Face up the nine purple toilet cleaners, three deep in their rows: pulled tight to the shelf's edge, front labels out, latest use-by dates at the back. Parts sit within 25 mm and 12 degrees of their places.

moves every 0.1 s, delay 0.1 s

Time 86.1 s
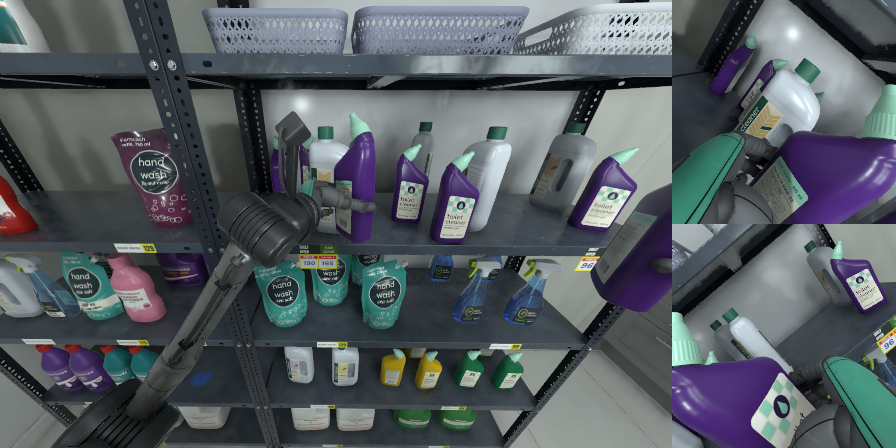C527 R598539310422526556558500581080t514499626i520593626m504594626r487594622l473592608e599600225 L508536348583526549551499414079t514498625i520404626m504404625r487405621l473407608e433592283

B500464501
B500459501
B500455500
Lt503475500r501507501 B501453500
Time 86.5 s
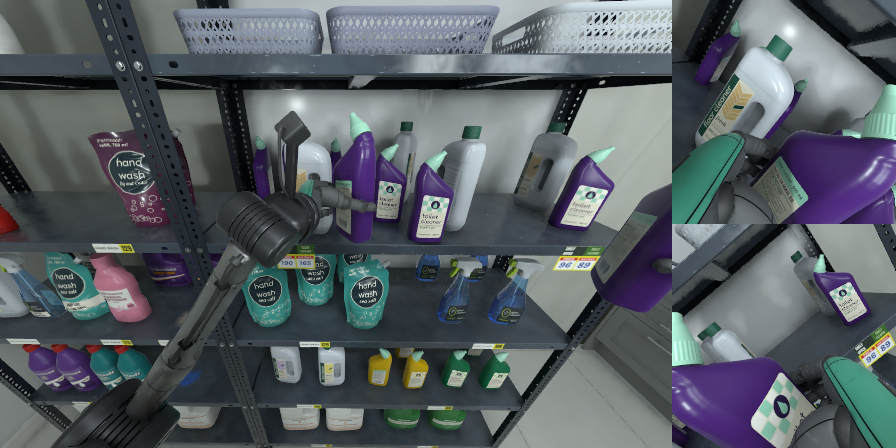C527 R597539310422526556559500581080t514499626i520593626m504594626r487594622l473592608e598600225 L507536348583526549551499414079t514498625i520404626m504404625r487405621l473407608e432592283

B501450501
B501448501
B500447501
Rt501522502i500487501 B500447501
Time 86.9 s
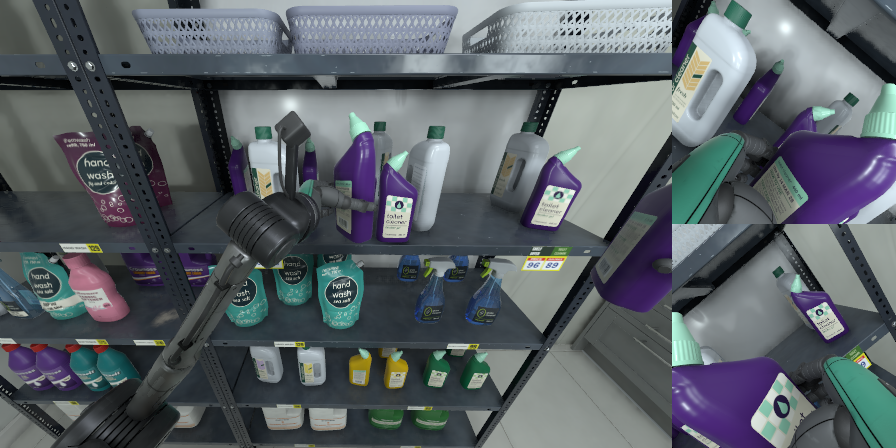C527 R597539310422526556559500581080t514499626i520593626m504594626r487594622l473592608e597600225 L507536348583526549551499414079t515498625i520404626m504405625r487405622l473407608e431592283

B500448501
B501450500
B501452500
B500455501
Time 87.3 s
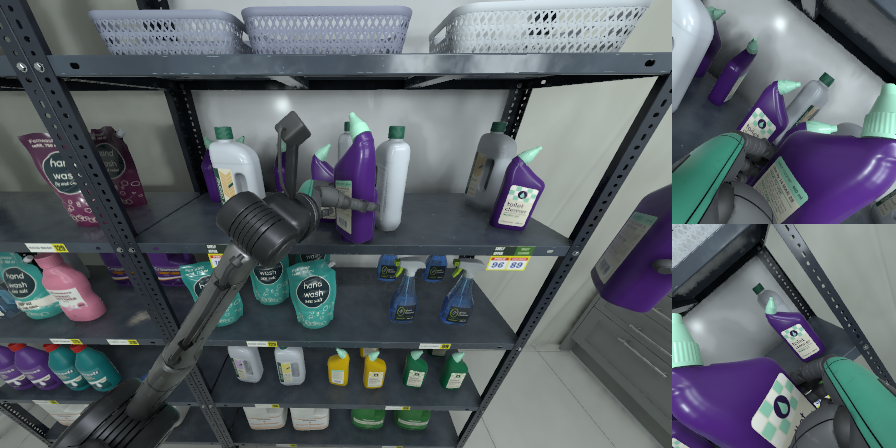C527 R597539310422526557558500581080t514499626i520593626m504594626r487594622l473592608e597600225 L507536348583526549551500414079t515498625i520405626m504405625r487405622l473407608e431592284

B500459501
B500464501
B500469500
B500475500
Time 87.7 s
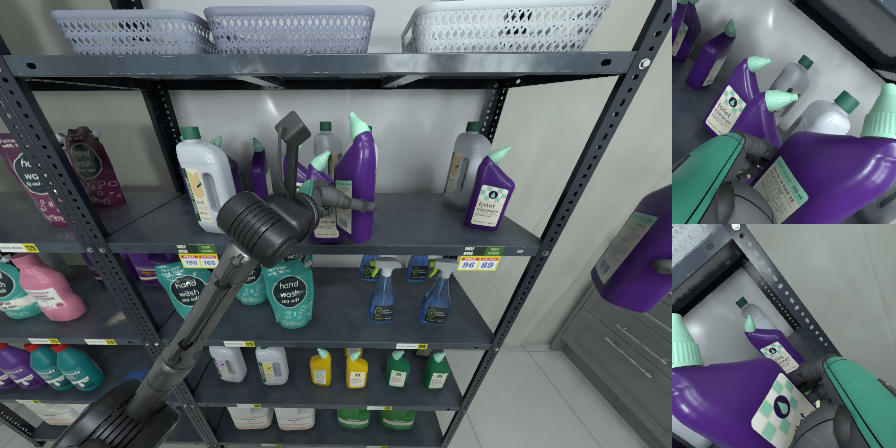C527 R597539310422525556558500581080t514499626i520593626m504594626r487594622l473592608e596600225 L507536348583527549551500414079t515498625i520405626m504405625r487405622l473407608e430592283

B501482500
B501488500
hold
hold
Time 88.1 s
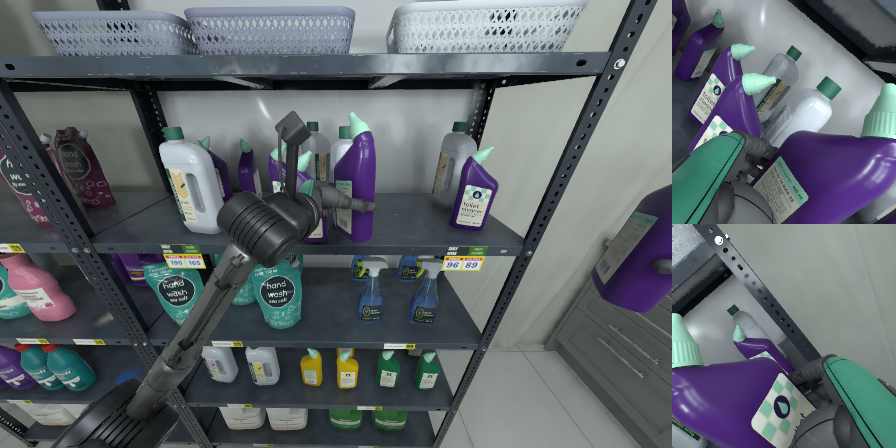C527 R597539310421525556558500581080t514499626i520593626m504594626r487594622l473592608e596600225 L507536348583527549551500414079t515498625i520405626m504405625r487405622l473407608e430592283

hold
hold
hold
hold
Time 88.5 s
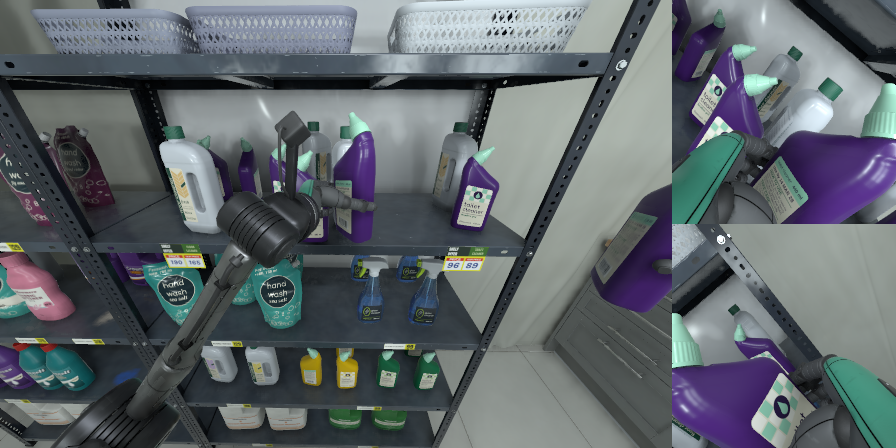C527 R597539310422526556558500581080t514499626i520593626m504594626r487594622l473592608e598600225 L507536348583526549551499414079t515498625i520405626m504405625r487405622l473407608e432592283

hold
hold
hold
L505503504500502500500
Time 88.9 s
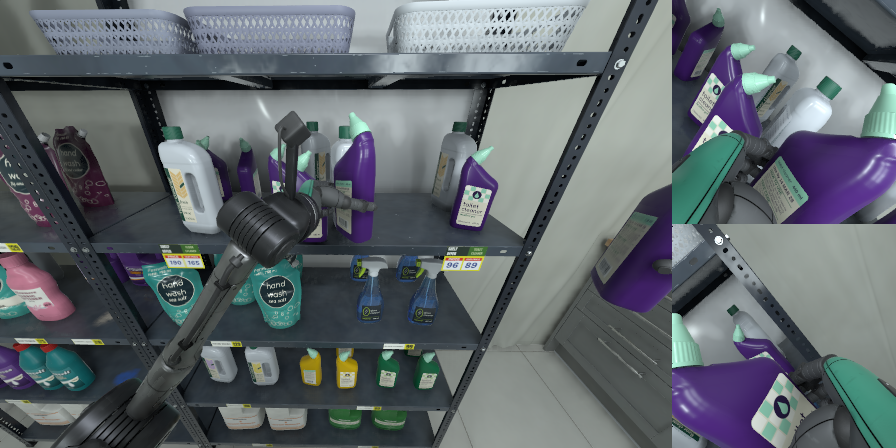C527 R597539310422526556558500581080t514499626i520593626m504594626r487594622l473592608e597600225 L507536348583526549551500414079t515498625i520405626m504405625r487405622l473407608e431592283

L513508510500505500500
L522511516500509500500
L528511521500512499500
L533513525501514499500t501475500i501510502m500508501r500506500e500489510
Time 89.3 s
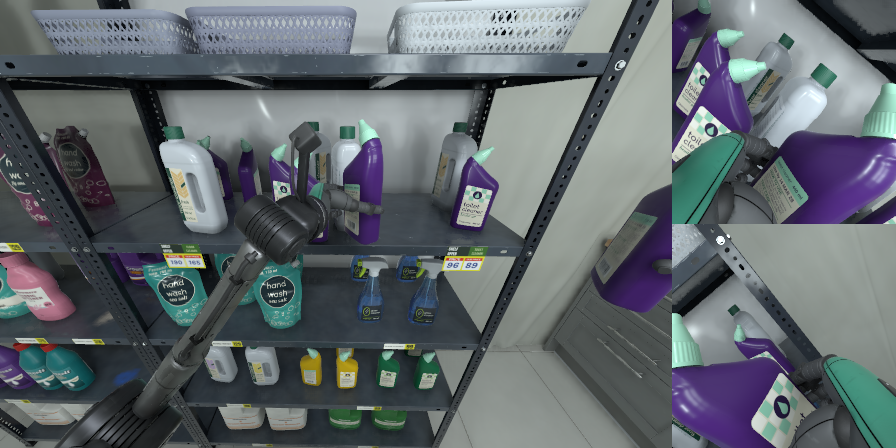C527 R597539310422526557558500581080t514499626i520593626m504594626r487594622l473592608e597600225 L513540352586527543545499411079t515498625i520405626m504405625r487405622l473407608e432592284

L534515526501514500500e496483514
L532515524500511500500e500483515
L531513521500508499500e503481515
L530511518e505480516
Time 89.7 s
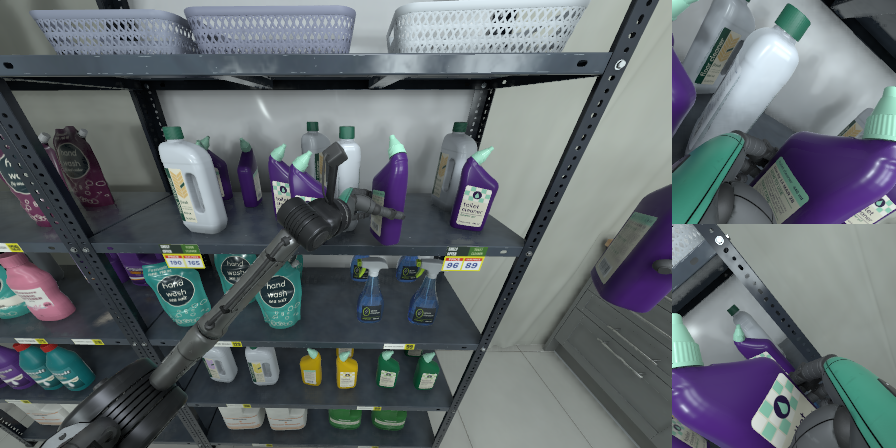C527 R597539310422526557559500581080t514499626i520593626m504594626r487594622l473592608e597600225 L528546362593526526527500404079t514499625i520404626m503405626r487405622l473407608e433586288

L527509516501499500500e512485512
L522506512e516491508
L517502509500500500500
L509499505
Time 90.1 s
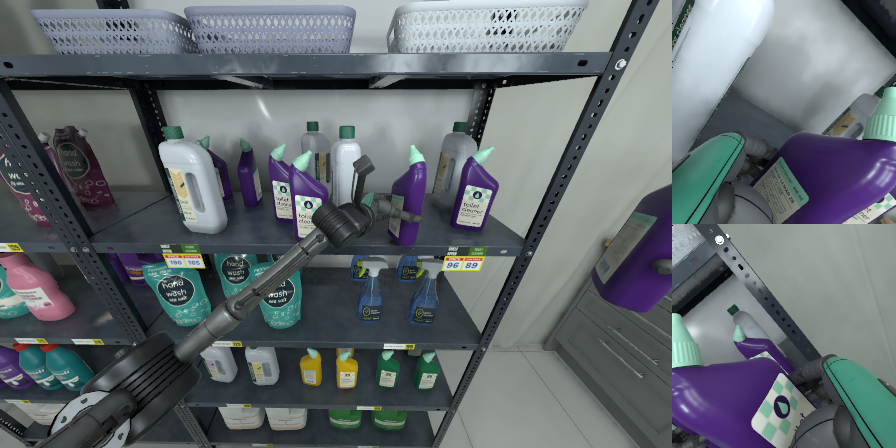C527 R597539310422526557559500581080t514499626i520593626m504594626r487594622l473592608e597600225 L540551369594526524525500403079t514499625i520404626m503405626r487405622l473407608e437580293

hold
L498497499
Rt503522502i501487501m500489499
hold
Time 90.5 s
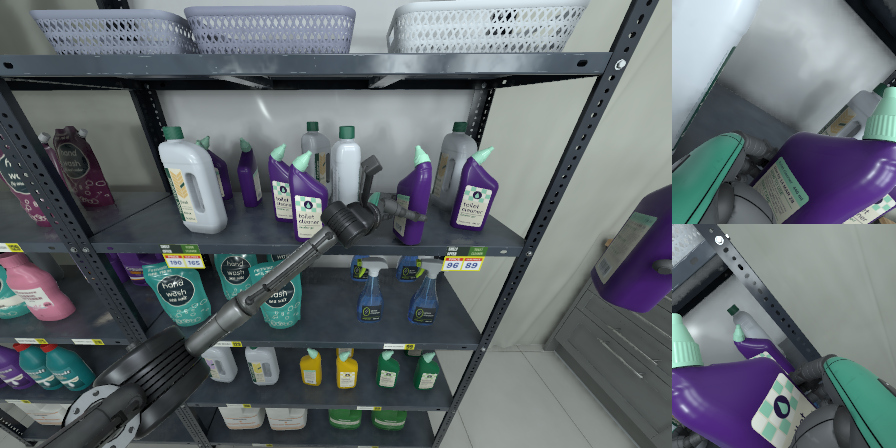C527 R597539310422526556558500581080t514499626i520593626m504594626r487594622l473592608e597600225 L543552371594526523524500403079t514499625i520404626m503405626r487405622l473407608e439579294

hold
Lt504474500
L500498499
hold
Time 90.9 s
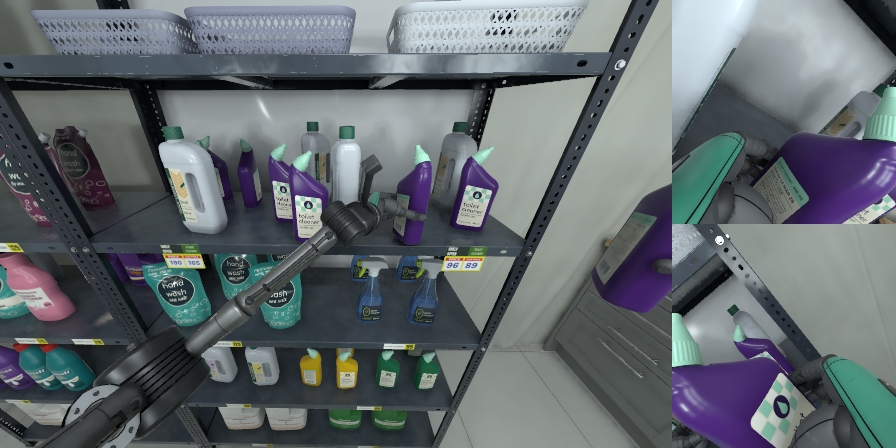C527 R597539310422526556558500581080t514498626i520593626m503593626r487594622l473592608e597600225 L543552371594526523524500403079t514499625i520404626m503405626r487405622l473407608e439579294

hold
hold
L508498504500502500500
L517498511500504500500
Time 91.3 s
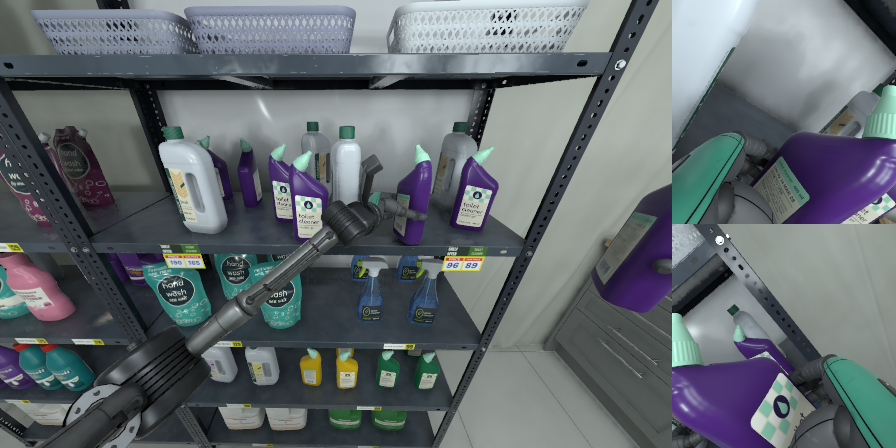C527 R597539310422526556558500581080t514498626i520593626m503593626r487594622l473592608e597600225 L543552371594526523524500403079t515499625i520404626m503405626r487405621l473407608e440579294

L523500514501505500500
L523503514500505500500
L518504511500504500500
L511504507
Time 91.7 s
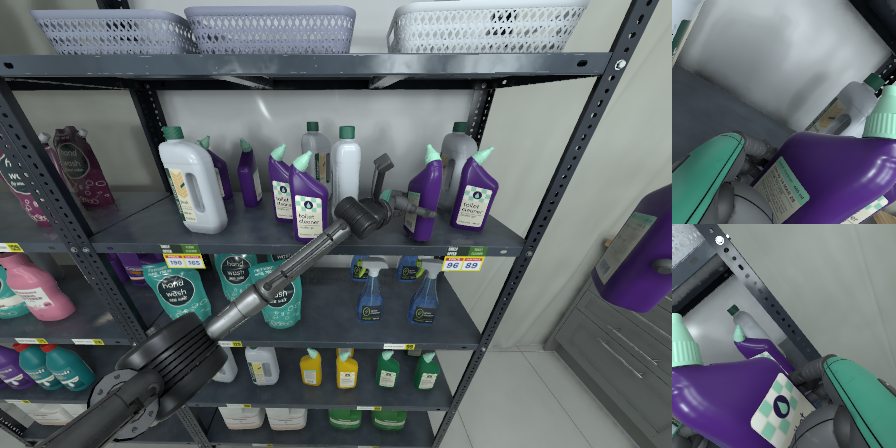C527 R597539310422526557559500581080t514498626i520593626m503593626r487594622l473592608e597600225 L552553376595526517517500402079t515499625i520404626m503405626r487405621l473407608e447574297

L504505503
L500505500
L499503498t501475500i500509501r501507501
L499502498500500500500
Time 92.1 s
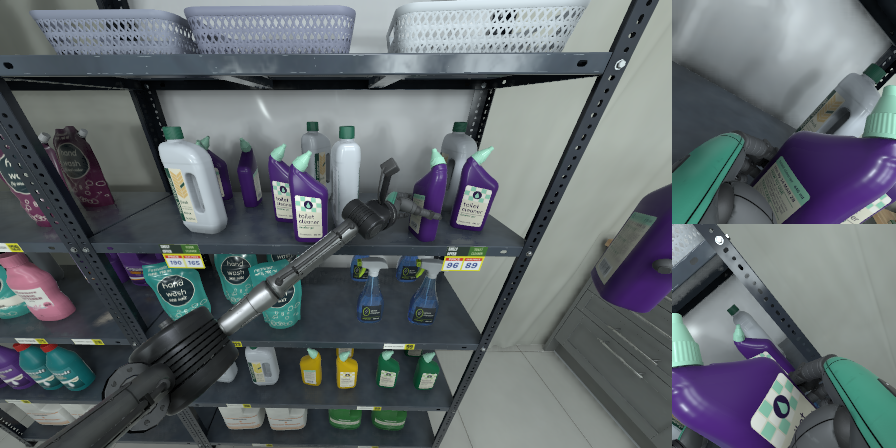C527 R597539310422526556558500581080t514498626i520593626m503593626r487594622l473592608e597600225 L555555379595526515516500401079t516499625i521404626m503405626r487405621l473407608e450573297

hold
hold
Lt499481500i500507501m500505500r500504500
L498500500t499493500i500502500m500502500r500501500l500499500
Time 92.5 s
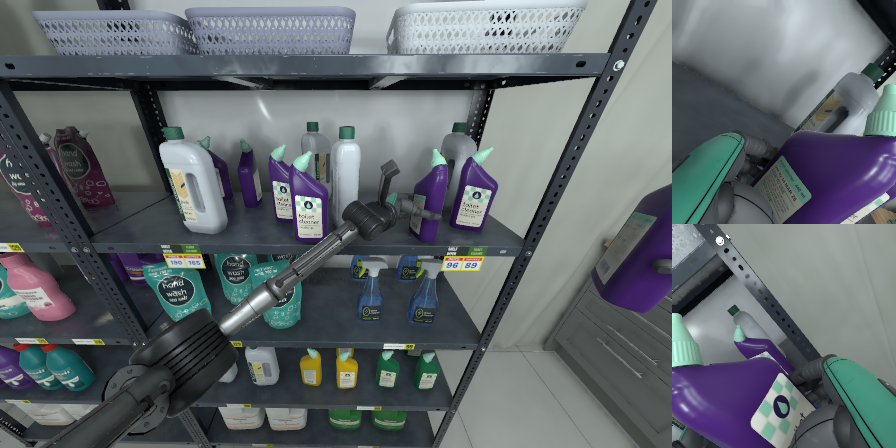C527 R597539310422526557558500581080t514498626i520593626m503593626r487594622l473592608e597600226 L555555378595526515516501401079t517499625i521405626m504405626r487406622l473407608e450574298

L497500500t499500500i500499500m500499500r500499500
L497499500t500501500i500498500m500498500r500499500
L497499499t500501501i500499501m500498500r500498500l500498499
L496497498t500501501i500498500m500497500r500497500l500497499
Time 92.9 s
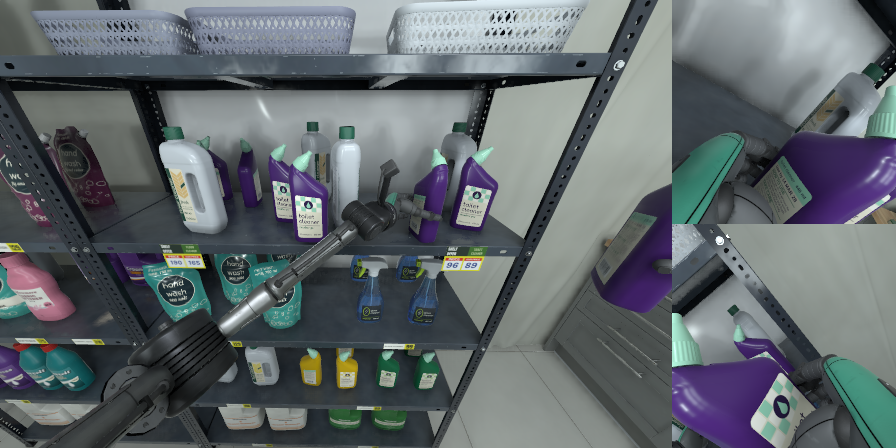C527 R597539310422526556558500581080t514498626i520593626m503593626r487594622l473592608e597600225 L555555378595526515516501401084t516502625i521403626m504404626r487405622l473406607e449574297

L489494497500500499500t500505500i500495499m500493500r500493500l500494497
Rt501522502 L481490495500500498500t500513496i500486494m500488498r500487498l500490495e482502500
L475488488501498495500t499515495i500484493m500489497r500487497e478511495
L473488480501496492500t499511496i500490496l500493496
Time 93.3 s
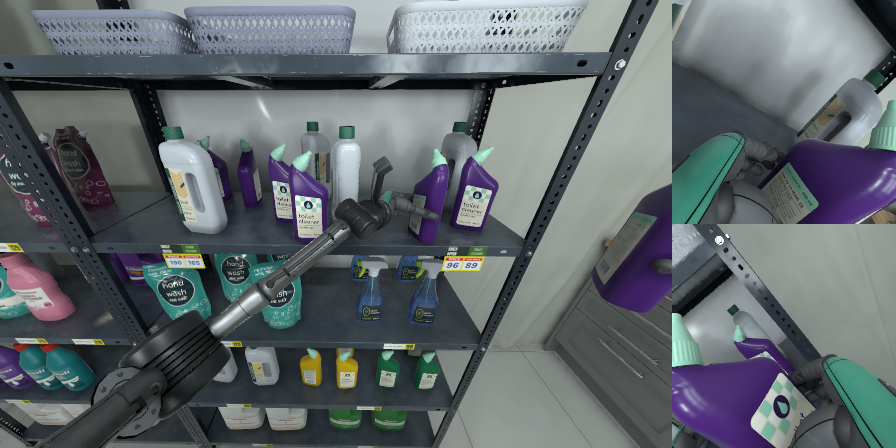C527 R597539310422526556558500581080t514498626i520593626m503593626r487594622l473592608e597600225 L551553377596525515516500401096t516508624i521397625m504396626r487397622l473400604e445574297

L480489469501495491500m500497498l500496497
L490489459502496493500t500501499l499496497e489524483
L500491453502497495500t500499499i500499499e490516487
L505492451501498498500t500499500e495511491
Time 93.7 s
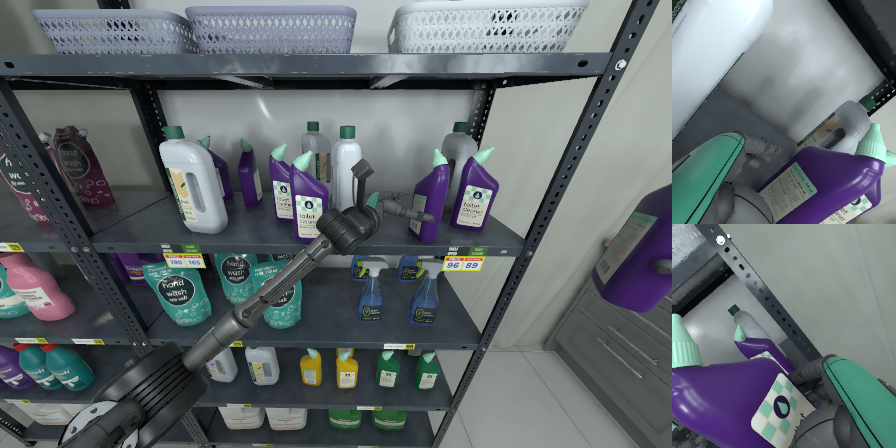C527 R597539310422526556558500581080t514498626i520593626m503593626r487594622l473592608e597600225 L542548365597514522522500403096t515518621i521388622m504389623r487388619l473394601e439584291

L506492450499499501500e493501499
L504489452498501504500i501496498e493493505
L500484458498502507500e496487509
L497481465498503509500e498483512
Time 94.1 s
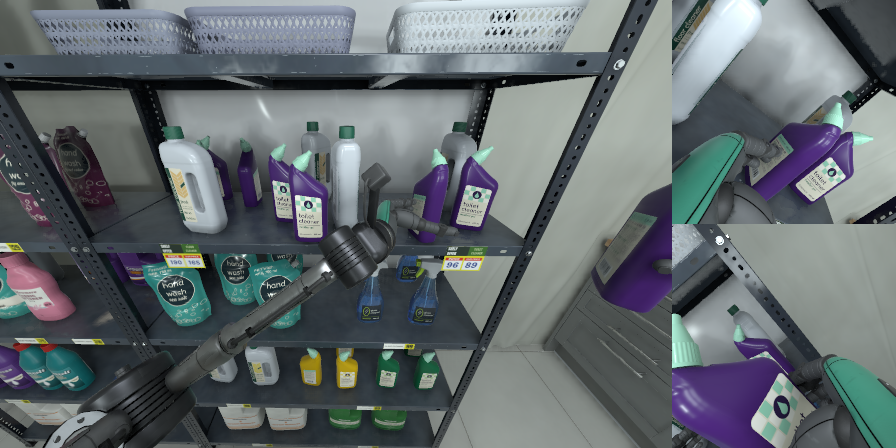C527 R597539310422526556558500581080t514498626i520593626m503593626r487594622l473592608e597600225 L544544345596515524524499403096t515517620i521391623m504389623r487388619l472394601e435586290

L496485471498503508500e495480513
L497491477499502505500i500496498e493481511
L499495487e495488506
hold
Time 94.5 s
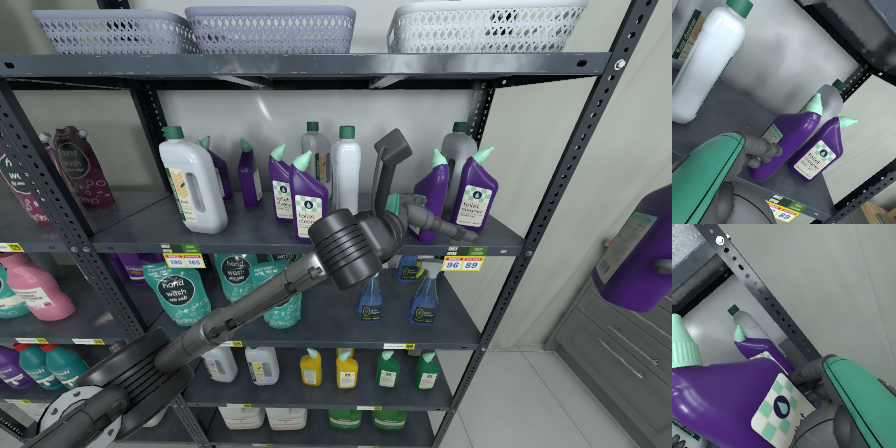C527 R597539310422526556558500581080t514498626i520593626m503593626r487594622l473592608e597600225 L542539332595525521522499402096t515517621i521391623m504389623r487388619l472394601e434578294

hold
hold
L499500499
hold
B502504500
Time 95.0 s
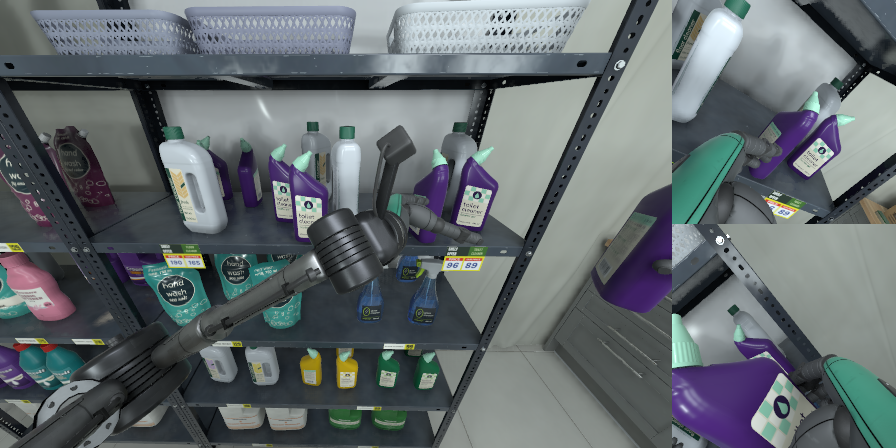C527 R597539310422526556558500581080t514498626i520593626m503593626r487594622l473592608e597600225 L542539331595525520521499402096t515517621i521391623m504389623r487388619l472394601e433577295

B509514499
B518526499
B522533499
B521531499
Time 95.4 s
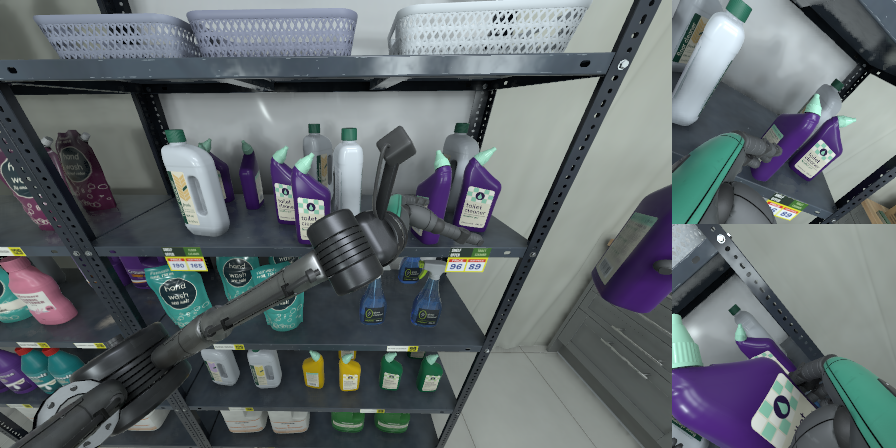C527 R597539310421525557559500581080t513498626i520593626m503593626r487594622l473592608e594600227 L542539331594526521521500402096t515517621i521391623m504389623r487388619l472394601e431578297

B514521499
hold
hold
hold
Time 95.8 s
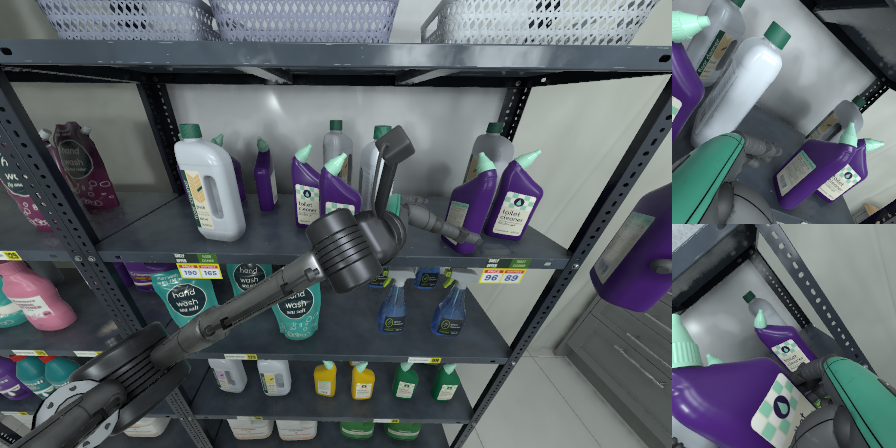C528 R598538310422527556558500581080t514498626i520593626m503593626r487594622l473592608e601600223 L542539331595524520521498402096t515517621i521391623m504389623r487388619l472394601e437577292

L506499495500500501500
hold
L490500507
hold
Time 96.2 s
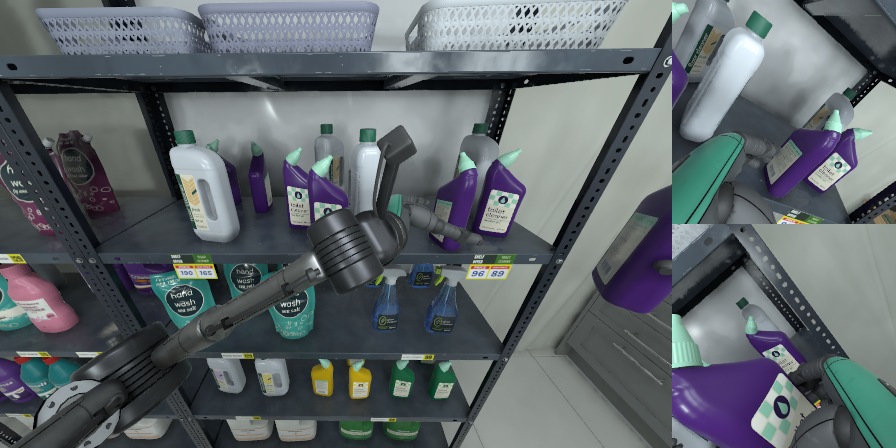C527 R597539310422525557559500581080t513498626i520593626m503593626r487594622l473592608e595600226 L542539331594526520521500402096t515517621i521391623m504389623r487388619l472394601e432577296

hold
hold
hold
Le505506497
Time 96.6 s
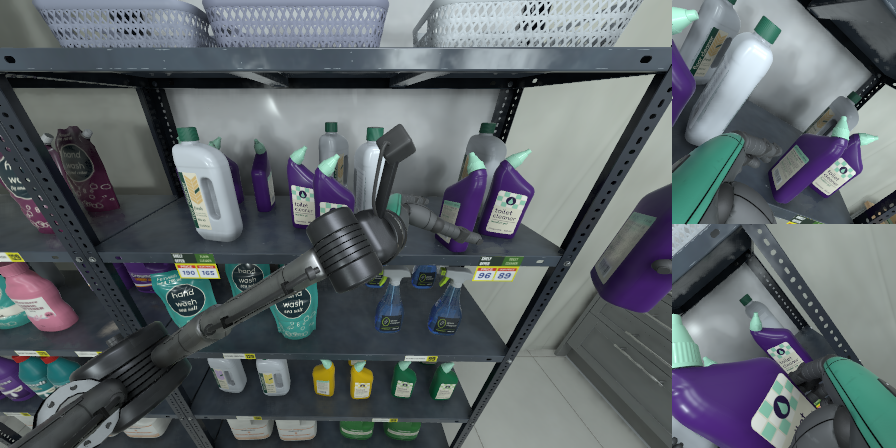C527 R597539310422526556558500581080t513498626i520593626m503593626r487594622l473592608e597600225 L542539331594526520521499402096t515517621i521391623m504389623r487388619l472394601e433577295

Rt503522502i500487501 Le515519490
L497500501e524528484
Le528530480
L501500498e530528478
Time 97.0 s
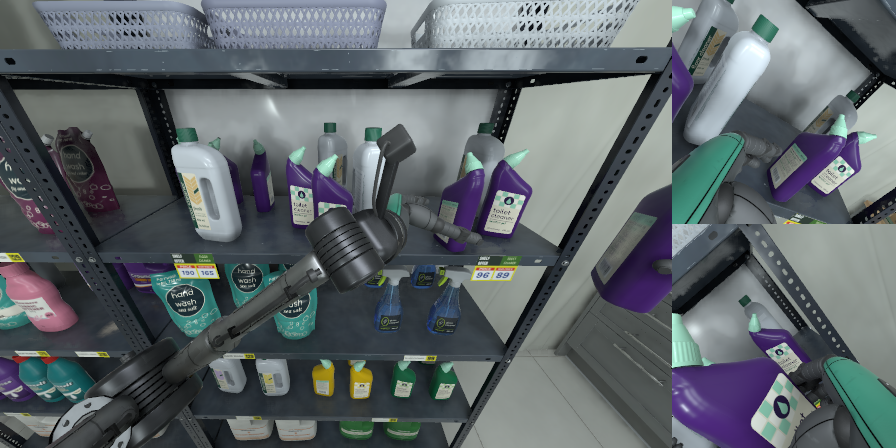C527 R597539310422526556558500581080t514498626i520593626m503593626r487594622l473592608e597600225 L542539331595526520521499402096t515517621i521391623m504389623r487388619l472394601e439584291

L502500498e532525476
Le526518479
hold
hold
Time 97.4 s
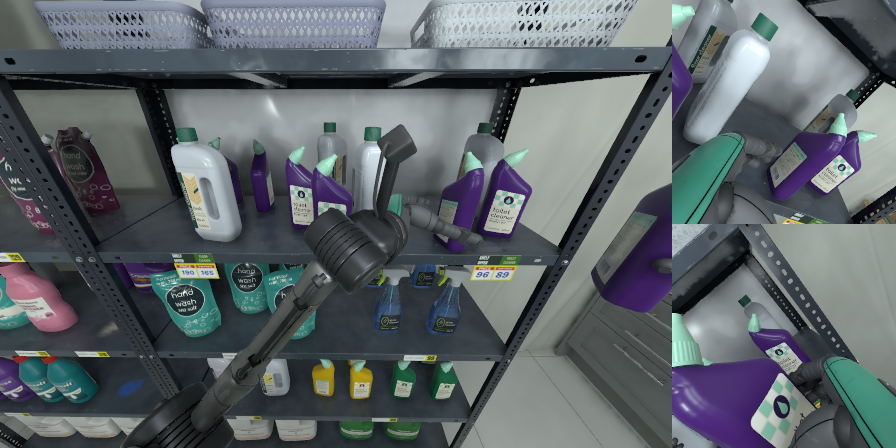C527 R597539310422526557558500581080t514498626i520593626m503593626r487594622l473592608e597600226 L542539331594526520521499402096t515517621i521391623m504389623r487388619l472394601e451594282

hold
hold
L497500500t500499500i500500499l500499500
L486506502t500496502i500503501m500502501r500504502l500501501e479500502
